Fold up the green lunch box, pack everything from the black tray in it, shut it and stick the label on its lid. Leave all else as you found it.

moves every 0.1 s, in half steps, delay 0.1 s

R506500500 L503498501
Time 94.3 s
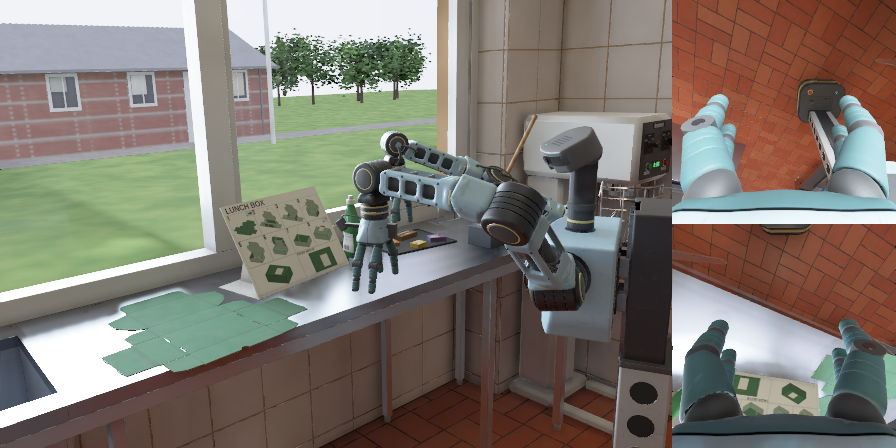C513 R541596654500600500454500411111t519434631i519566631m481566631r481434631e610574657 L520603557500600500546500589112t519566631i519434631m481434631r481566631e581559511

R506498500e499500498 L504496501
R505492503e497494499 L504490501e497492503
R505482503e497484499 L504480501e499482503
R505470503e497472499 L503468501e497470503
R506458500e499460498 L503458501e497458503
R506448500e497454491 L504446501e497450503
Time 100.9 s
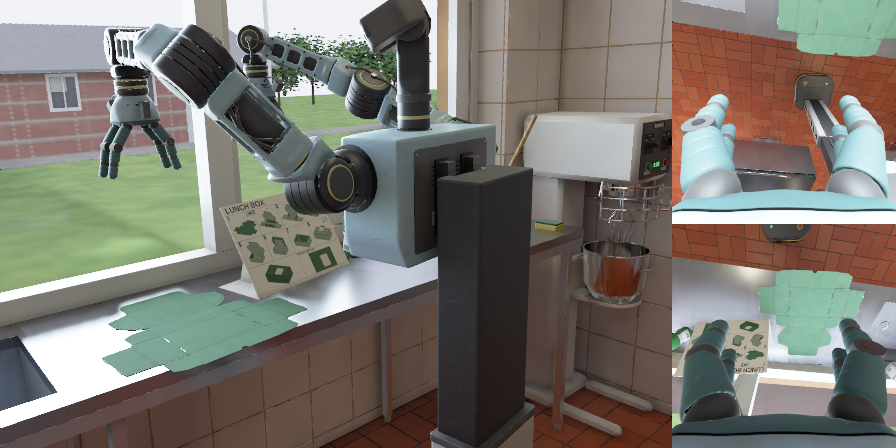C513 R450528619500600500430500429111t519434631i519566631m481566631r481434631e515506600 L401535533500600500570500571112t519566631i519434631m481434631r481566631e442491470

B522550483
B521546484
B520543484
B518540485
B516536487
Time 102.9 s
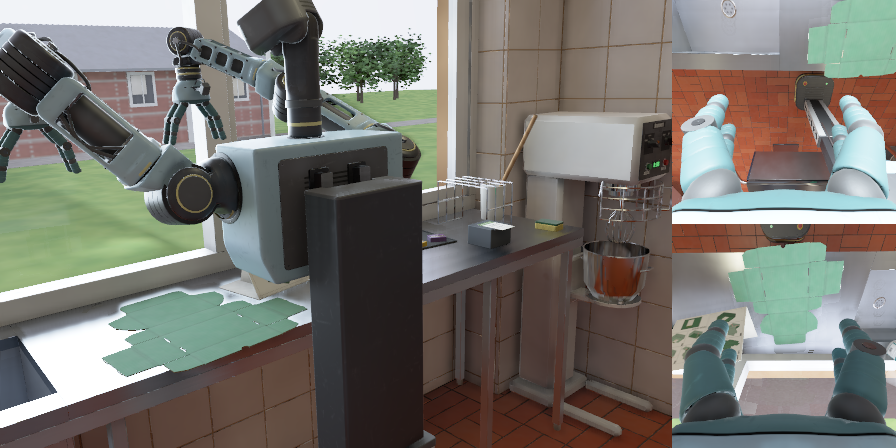C513 R415528613500600500422500437111t519434631i519566631m481566631r481434631e480506588 L357535533500600500578500563112t519566631i519434631m481434631r481566631e394491467

hold
L506500500502500499500
L507508508508496493500
L513520519520490485500
L522532535534480474500e484524482
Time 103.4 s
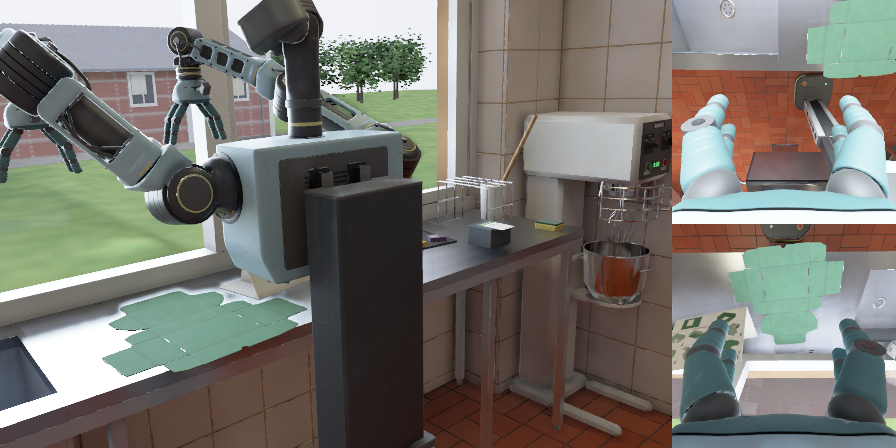C513 R416528614500600500422500437111t519434631i519566631m481566631r481434631e480506588 L358535534502600502577497563112t519566631i519434631m481434631r481566631e393492466

L532540553548470461500e480534471
L542538570560456445500e475546462
L548528587570442426500e468564454
L545512599576428405500e464580449
L533492605577412384500e463598445
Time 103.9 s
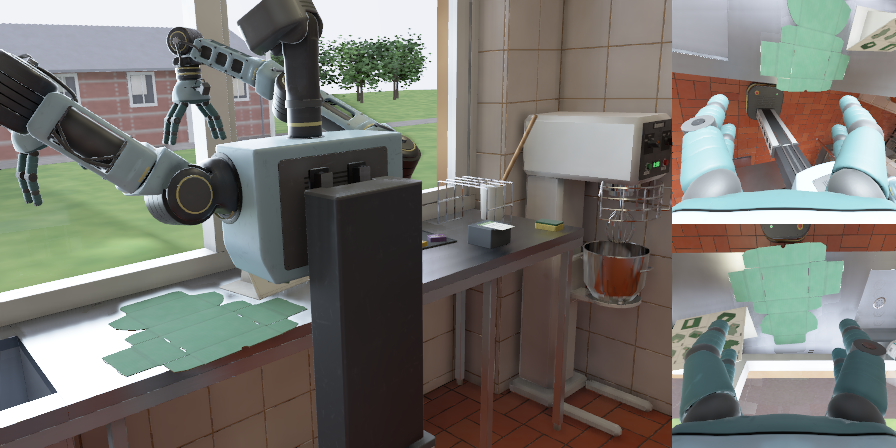C513 R415528614500600500422500437111t519434631i519566631m481566631r481434631e480506587 L365542548529586542548448571112t519566631i519434631m481434631r481566631e388502458

L508474601574398360500e464614442
L475470590565388333500e467632446
L442488572552386308500e474646452
L416534553535388286500e481662462
L411602536515394276500e490666476
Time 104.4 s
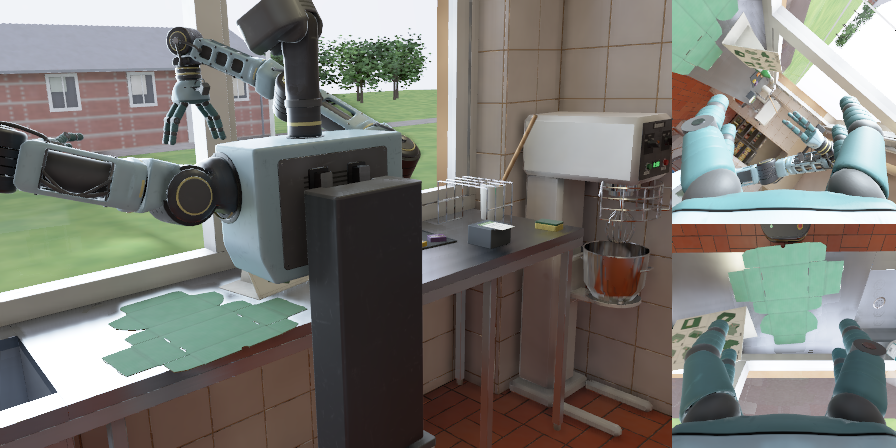C513 R415528613500600500422500437111t519434631i519566631m481566631r481434631e480506588 L362537569528512595428437529112t519566631i519434631m481434631r481566631e382527448

Re494504496 L418674521495400287500
L435738500474406319500
L449780475452412360500e518644509
L463794459433422398500e523644526
L487772475426442428500e521644558
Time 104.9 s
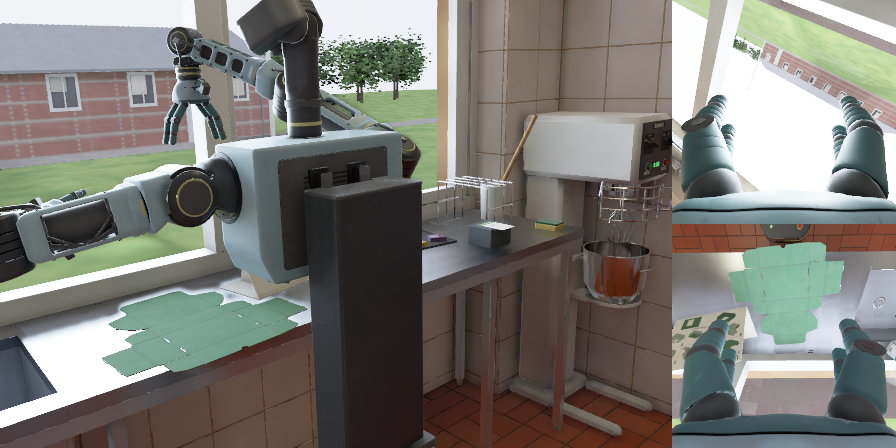C513 R415528614500600500422500437111t519434631i519566631m481566631r481434631e480506588 L342583570467529590430556456112t519566631i519434631m481434631r481566631e384558447

L521722518431468451500
L559666569439496468500
L589616603444516478500
L608578618448530488500
L615546614452536495500e493528650
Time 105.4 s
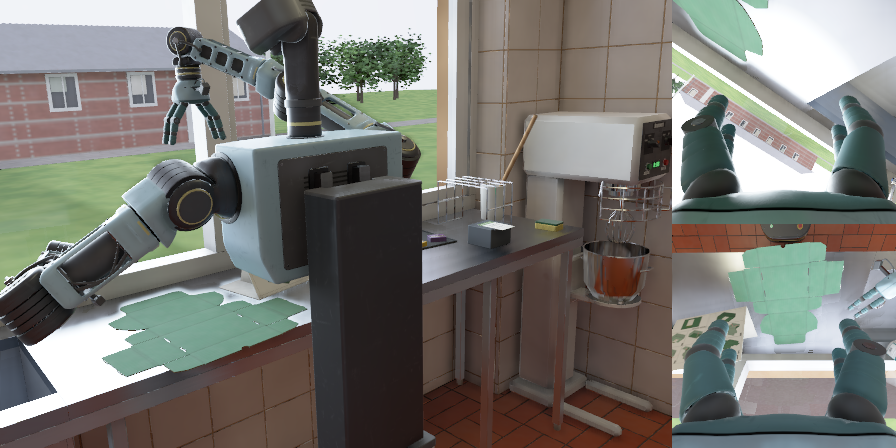C513 R415528614500600500422500437111t519434631i519566631m481566631r481434631e480506588 L350618578472569567447547429112t519566631i519434631m481434631r481566631e385580471

L614522601456540500500e493508639
L604504584461538504500e497494625
L588494568467536509500e500486608
L570488553473530509500e504484587
L552488537480524509500e503484566
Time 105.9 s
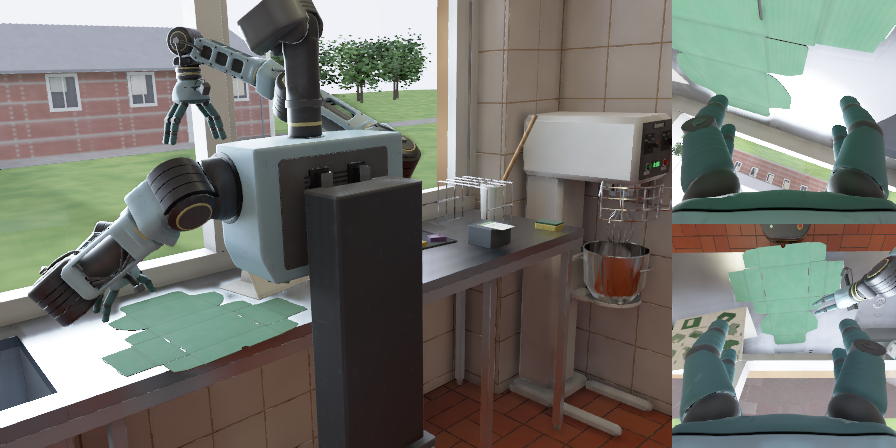C513 R415528614500600500422500437111t519434631i519566631m481566631r481434631e480506588 L371623597486586550429526435112t519566631i519434631m481434631r481566631e384580495

L535490524
L518494511492508503500
L509496503
hold
hold
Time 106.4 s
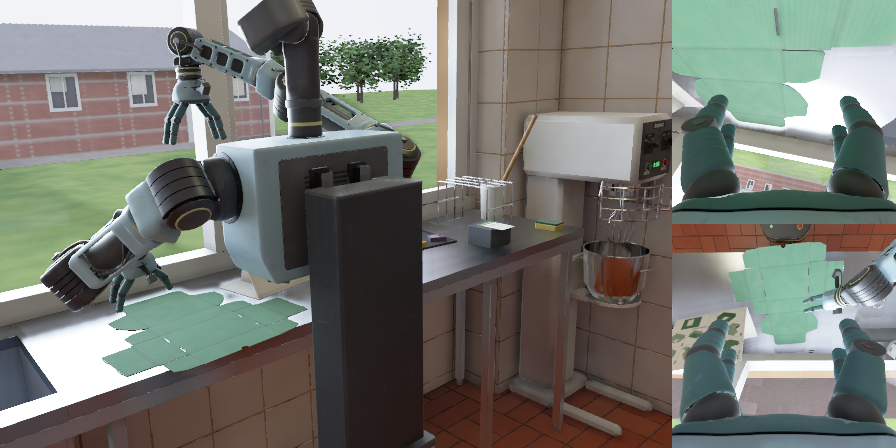C513 R415528614500600500422500437111t519434631i519566631m481566631r481434631e480506588 L376622601487589544422519440112t519566631i519434631m481434631r481566631e385579500

hold
hold
hold
L504498499
L506496498
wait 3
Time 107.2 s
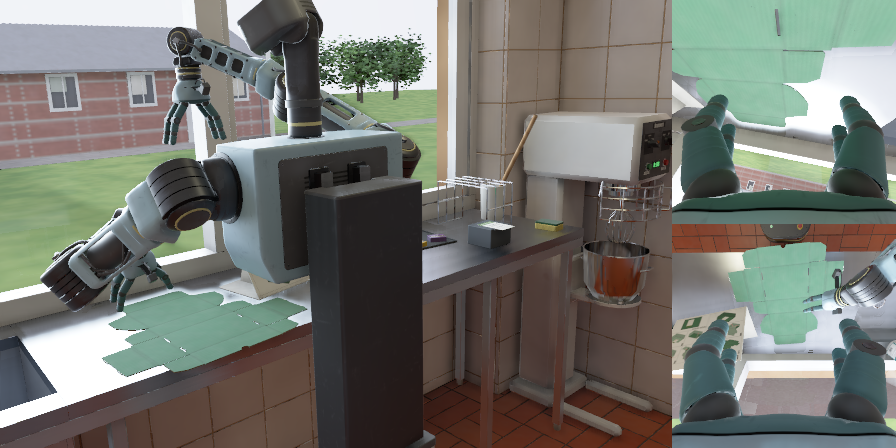C513 R415528614500600500422500437111t519434631i519566631m481566631r481434631e480506588 L376621601487589544423519440112t519566631i519434631m481434631r481566631e385579500

hold
R503504495498498501500
R496512487493490504500
R481526475484476509500
R466540461472462518500
R451550442459446528500
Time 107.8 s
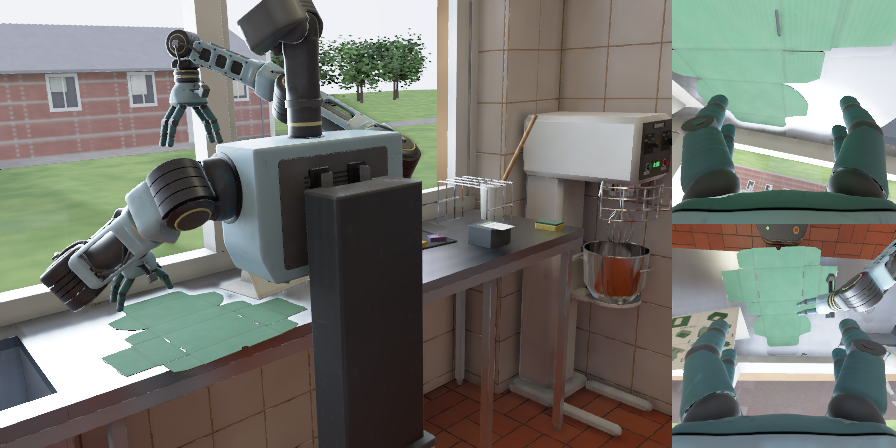C513 R412531610497600492430492429111t519434631i519566631m481566631r481434631e479508589 L376621601487589544423519440112t519566631i519434631m481434631r481566631e385579500

R438554421448434540500
R429548401438426554500
R424532386429424572500
R422506378418426590500
R426468383410434610500
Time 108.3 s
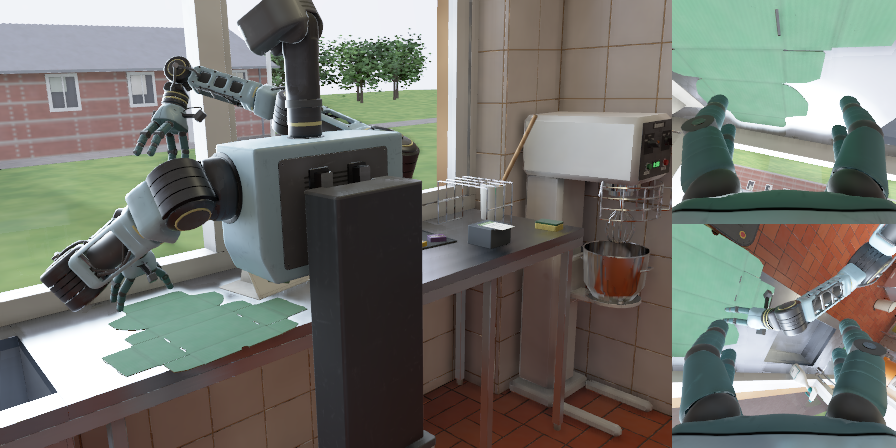C513 R394539587474574438493435425111t519434631i519566631m481566631r481434631e479518596 L376621601487589544423519440112t519566631i519434631m481434631r481566631e385579500

R433426404403452627500e504594543
R443384447398478643500e514606548
R453350509391514650500e525618549
R468336580390550639500
R481348628396576606500
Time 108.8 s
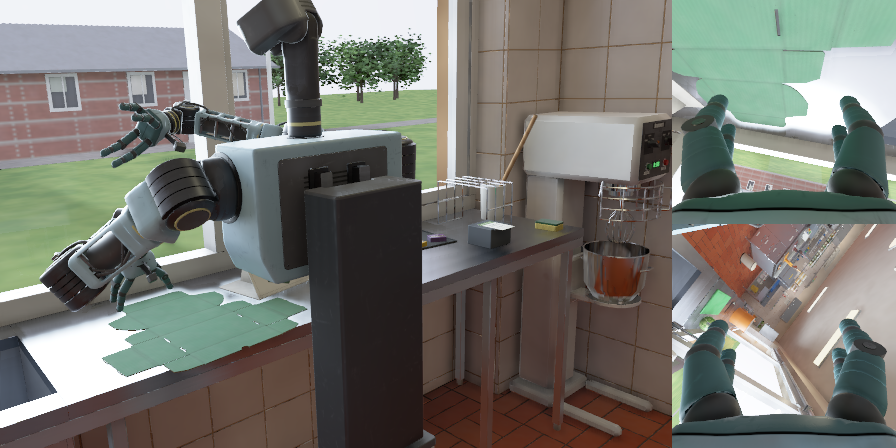C513 R382515579451486414566430473111t519434631i519566631m481566631r481434631e482539605 L376621601487589544423519440112t519566631i519434631m481434631r481566631e385579500

R495378643406584565500
R504410627416578526500e547602520
R514436599424566500500
R518460574431556483500
R517488558437552470500
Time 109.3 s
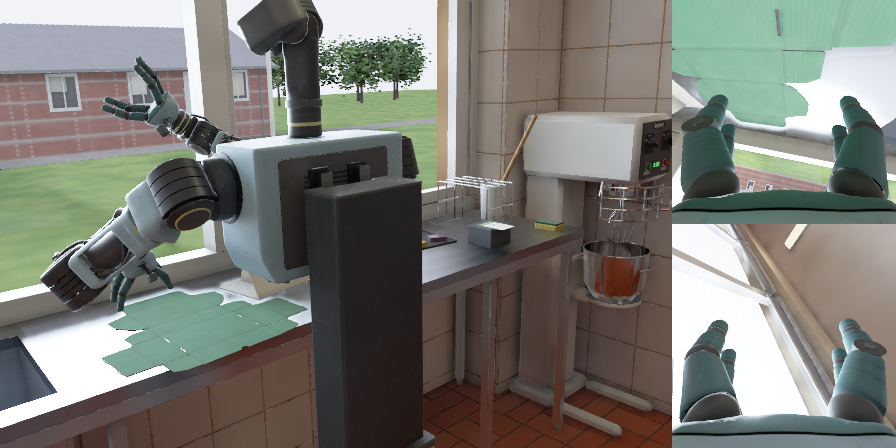C513 R381495604427438471568431475111t519434631i519566631m481566631r481434631e491559610 L377621601487589544423519440112t519566631i519434631m481434631r481566631e385579500

R507518548442550458500
R498550539448550450500
R490582528453550440500
R490612520460552431500e490520482
R501642521470554421500e488516483
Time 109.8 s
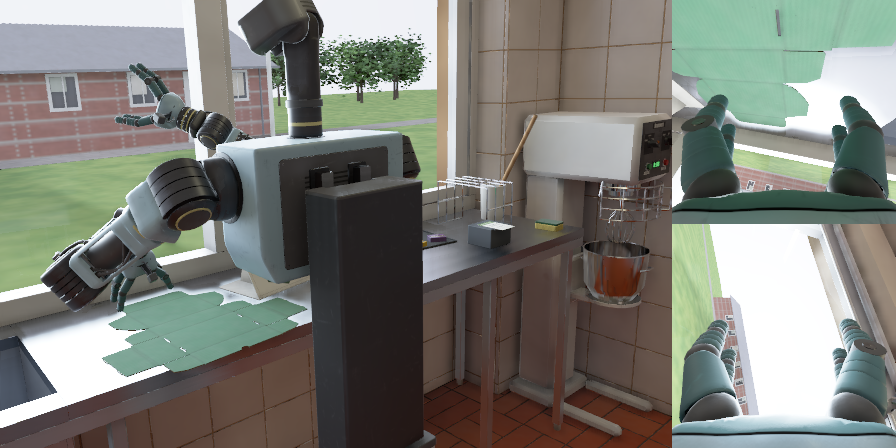C513 R379506614408467520531406486111t519434631i519566631m481566631r481434631e494567609 L377621601487589544423519440112t519566631i519434631m481434631r481566631e385579500

R520690535485554404500e500522487
R552750563505546380500e523532499
R582786582521524367500e549542509
R603788588530498368500e570546515
R612764579530474381500e579542516
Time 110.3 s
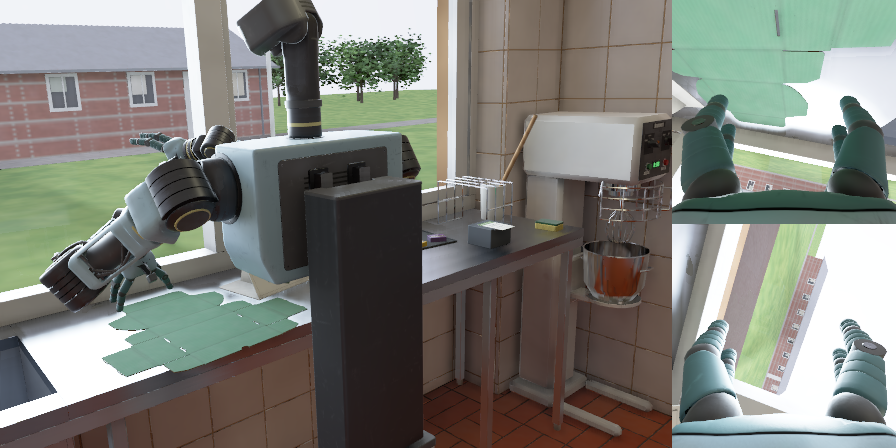C513 R389556627418536546452414482111t519434631i519566631m481566631r481434631e500574608 L376621601487589544423519440112t519566631i519434631m481434631r481566631e385579500

R616736565526460394500e580538513
R618706550519452412500e580532512
R616680538513450424500e575526509
R611656529508450436500e570520507
R604634521505452446500e562514503
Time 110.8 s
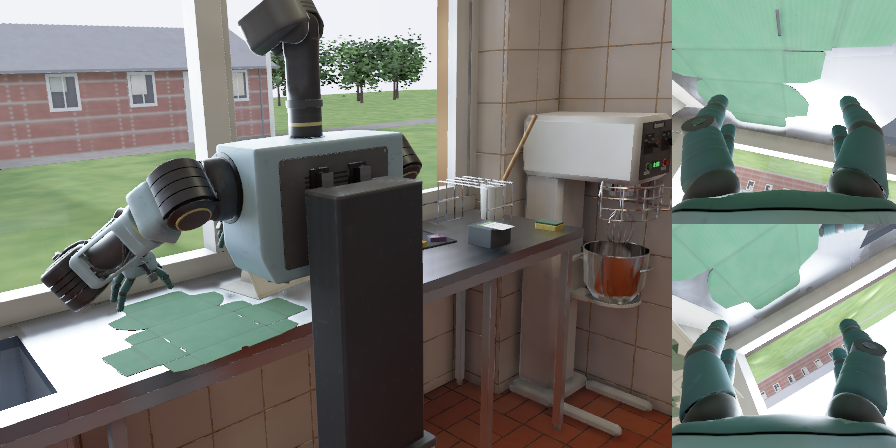C513 R412599637441574532423460451111t519434631i519566631m481566631r481434631e517582611 L377621601487589544423519440112t519566631i519434631m481434631r481566631e385579500

R595612515503456457500e553510501
R585590508501462464500e547508501
R571572504499468473500e536506501
R555554501499474479500
R540538499498482486500
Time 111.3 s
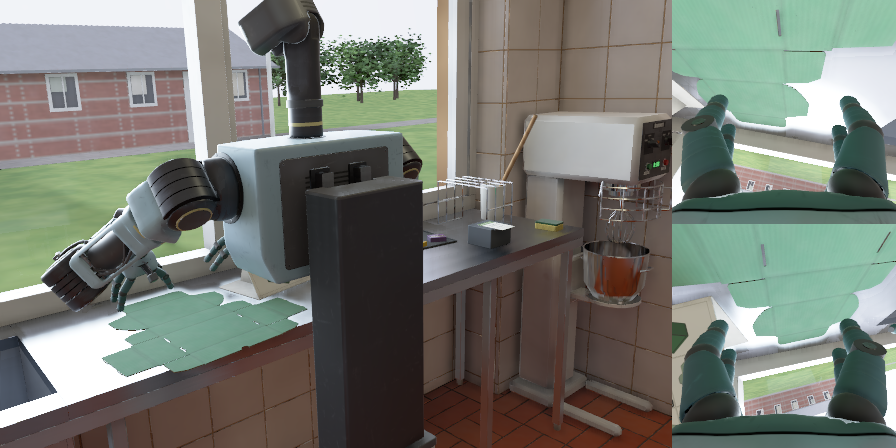C513 R429619639454587519432479430111t519434631i519566631m481566631r481434631e528584611 L377621601487589544422519440112t519566631i519434631m481434631r481566631e385579500

R525522498499488492500
hold
hold
hold
hold
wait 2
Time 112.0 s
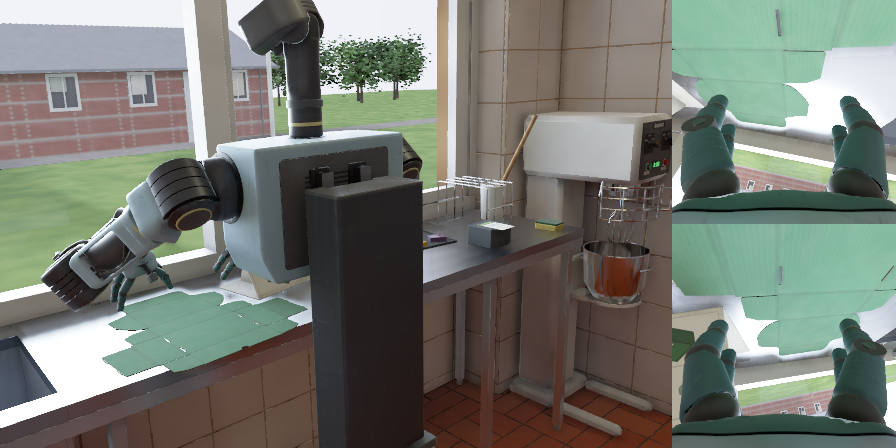C513 R432622639456589516435481427111t519434631i519566631m481566631r481434631e529583611 L377621601487589544423519440112t519566631i519434631m481434631r481566631e385579500

R503496497
hold
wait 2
R496522508501492497500t500502500i500498500m500498500r500502500 L495522497499498503500t500498500i500502500m500502500r500498500
R490544520503486497500t500510500i500490500m500490500r500510500 L487546498497498505500t500490500i500510500m500510500r500490500
R485560530504480494500t500508503i500488504m500488504r500512504 L482564497496496508500t500492503i500512504m500512504r500488504
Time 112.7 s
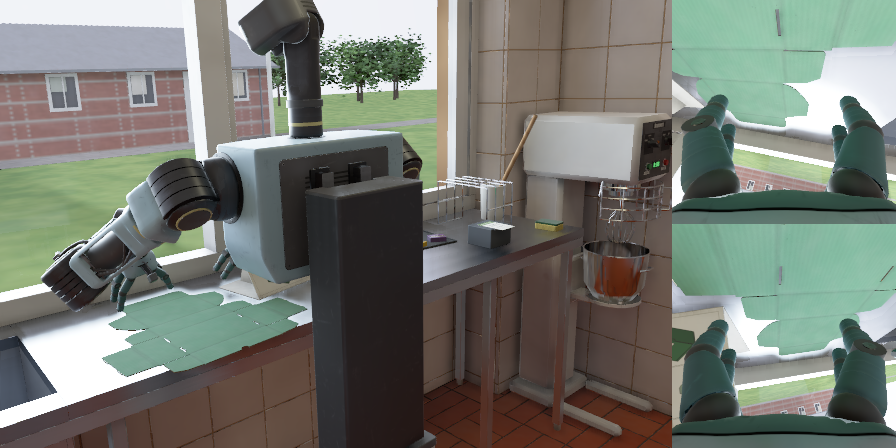C513 R432623640457589515436482425111t519435631i519565631m481565631r481435631e528584611 L376623601487589544423518439112t519565631i519435631m481435631r481565631e385579501

R484564535506478494500t500503500i500497500m500497500r500503500 L480570498496496508500t500497500i500503500m500503500r500497500
R485566532507478496500t500503499i500497499m500497499r500503499 L480568496496496508500t500497499i500503499m500503499r500497499
R489564529507480496500t500500498i500501498m500501498r500499498 L484566495496496506500t500500498i500499498m500499498r500501498
R490560522507482496500t500502499i500499499m500499499r500501499 L488560496496496506500t500498499i500501499m500501499r500499499
R493554517506486498500t500503501i500497501m500497501r500503501 L492554496t500497501i500504501m500504501r500497501
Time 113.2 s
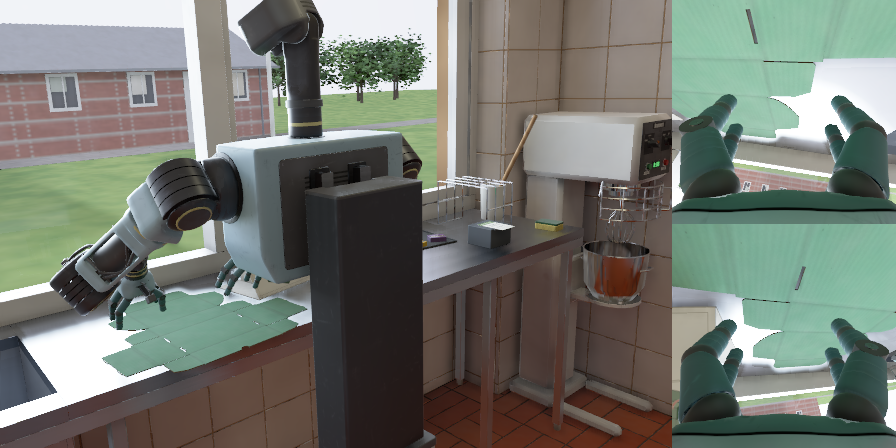C513 R428637647458590512447487416098t519443631i519557632m481557632r481443632e521584610 L372637601482590540424513437098t519557631i519443631m481443631r481557632e388582502

R497548509504492499500t500515502i500478502m500478502r500522502 L497546497t500485502i500522502m500522502r500478502
R499542504t500502500i500498500m500498500r500502500 L501540496t500498500i500502500m500502500r500498500
R502534499t500508500i500487501m500487501r500513501 L503530495t500492501i500512501m500512501r500487501
R505526496t500494499i500509498m500509498r500491498 L504524494t500506499i500491498m500491498r500509498
R513516487i500507498m500507498r500493498 L511512488t500504499r500507498
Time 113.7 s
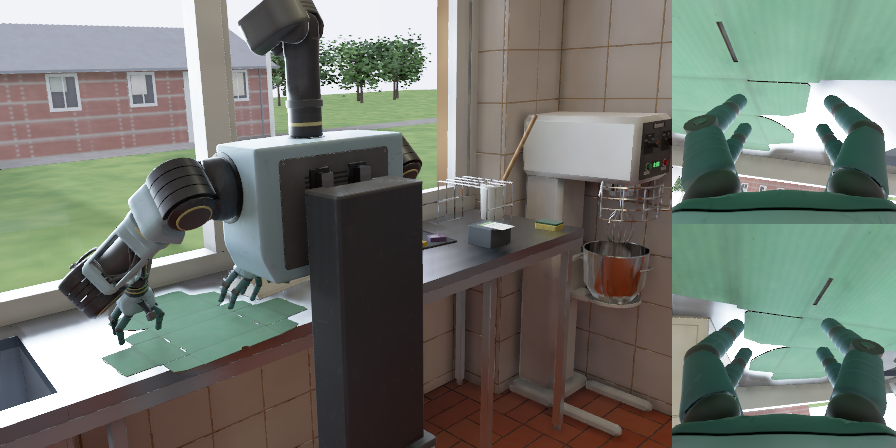C513 R427646649458590512452489413079t519451632i519546633m481546633r481454633e518585608 L371647601480590539424511436079t519549632i519453633m481453633r481546633e390584503

R520506479t500494499 L518506479t500506498i500492498m500492498
R533504466t500496499 L527506468500502500500t500505499
R542504455500504500500t501498499 L536504461t501503499
R554502440498506501500 L544502450500506500500
R564502426498508501500 L552502441499506498500
